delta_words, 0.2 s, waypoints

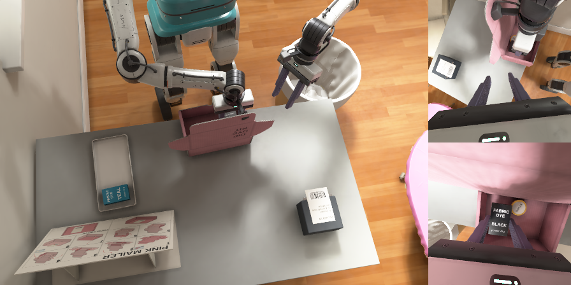R 85 1249 527, 2 100 -6, -98 0 -22, 54. L 244 1096 543, -20 93 -32, -63 13 76, 50. Base. Camera 2083, 2 94 33, 100 -2 0

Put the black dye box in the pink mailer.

R down 31 near 1 tipaway 0 close 2 L right 0 B500500500
